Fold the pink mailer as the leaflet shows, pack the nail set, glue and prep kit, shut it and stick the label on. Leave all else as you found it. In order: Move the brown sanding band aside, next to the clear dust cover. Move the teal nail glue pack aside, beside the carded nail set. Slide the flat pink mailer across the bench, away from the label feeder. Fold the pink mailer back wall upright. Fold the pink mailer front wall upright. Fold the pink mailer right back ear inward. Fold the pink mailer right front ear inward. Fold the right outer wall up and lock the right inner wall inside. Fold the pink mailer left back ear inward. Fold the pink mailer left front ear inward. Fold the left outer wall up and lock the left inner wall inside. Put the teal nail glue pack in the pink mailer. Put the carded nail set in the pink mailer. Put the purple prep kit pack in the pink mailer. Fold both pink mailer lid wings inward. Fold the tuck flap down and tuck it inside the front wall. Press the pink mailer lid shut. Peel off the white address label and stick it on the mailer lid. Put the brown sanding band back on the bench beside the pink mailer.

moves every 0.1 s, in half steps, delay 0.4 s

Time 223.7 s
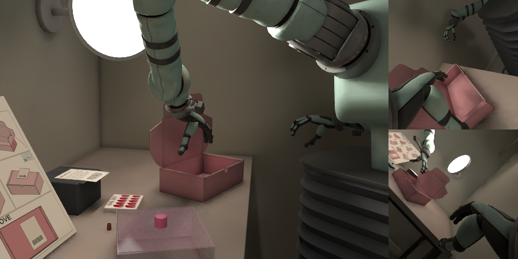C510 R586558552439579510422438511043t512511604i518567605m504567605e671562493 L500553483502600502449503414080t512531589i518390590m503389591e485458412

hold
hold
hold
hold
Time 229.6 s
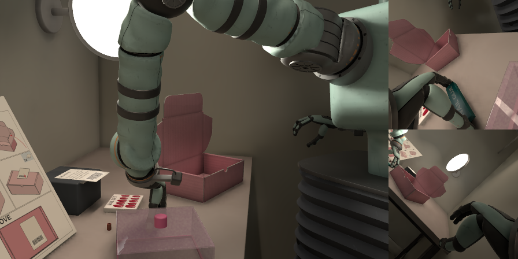C510 R587558553439579511422438512043t512511604i518567605m504567605e672565493 L480582445501600503484503401080t513512603i518410604m504414605e487472395

Lt500487503
Lt500485503i500510502m500509500
hold
L501496498i500508502e504504490
hold
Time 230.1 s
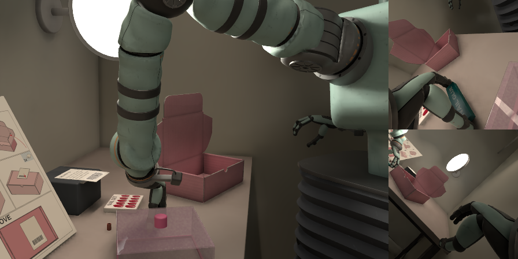C510 R587558553439579511422438512043t512511604i518567605m504567605e672565493 L480582445501600503484503401080t513509604i518413605m503415605e487472395

L503494499
L503494499
hold
hold
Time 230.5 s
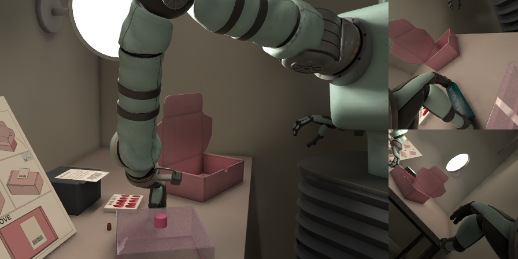C510 R587558553439579511422438512043t512511604i518567605m504567605e672565494 L480582445501600502484502401080t513509604i518414605m503416605e488473394

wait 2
L503470502500502500500
L506440506500506500500
L511422512502518501500e539474458
L515414517500528500500
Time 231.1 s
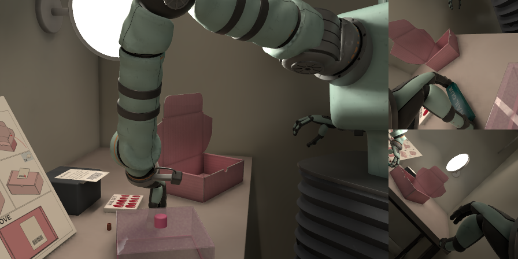C510 R587558553439579511422438512043t512511604i518567605m504567605e672565494 L480582445501600503484503401080t513509604i518414605m503416605e488473393

L521420527498532499500
L526434541500530500500
L537460557500522500500
L548482573500512500500
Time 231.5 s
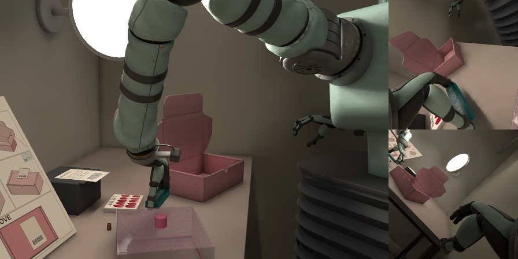C510 R587558553439579511422438512043t512511604i518567605m504567605e672565494 L481569447500600503475503403080t513509604i518414605m503416605e494469386

L556494583501508498500
L558498587501508498500
L558500587500508500500
L560502588500508500500
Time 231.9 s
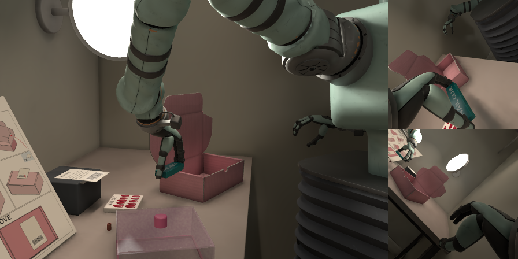C510 R587558553439579511422438512043t512511604i518567605m504567605e672565494 L489557460501600502456502410080t513509604i518414605m503416605e494466387

L558502587503508499500
L556504583503508499500e463528588
L551510576500508500500
L545520564500506500500
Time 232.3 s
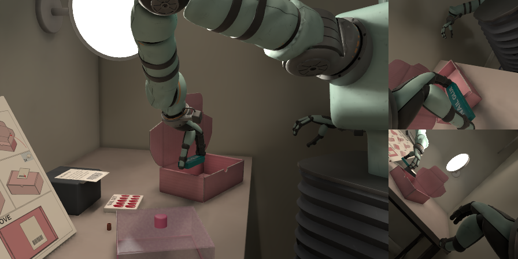C510 R587558553439579511422438512043t512511604i518567605m504567605e672565494 L500558477501600501451502413080t513509604i518414605m503416605e487471396

L529542540
L514558519
L505564503502500501500
L501564498
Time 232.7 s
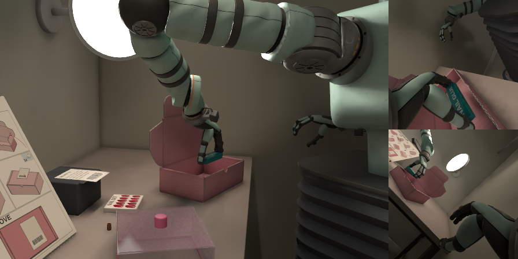C510 R587558553439579511422438513043t512511604i518567605m504567605e672564493 L512560495501600501446502416080t513509604i518414605m503416605e478478415

L501552498e499546509
L501534498e501542498
L501516498
hold
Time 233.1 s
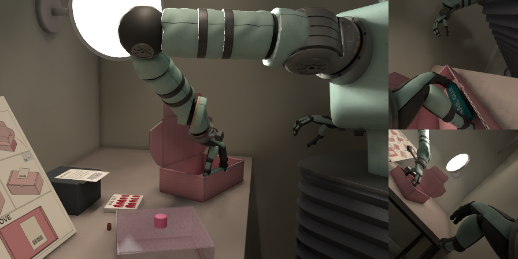C510 R587558553439579511422438512043t512511604i518567605m504567605e672565493 L514576499501600502445502417080t513509604i518414605m503416605e476489426

hold
hold
hold
hold
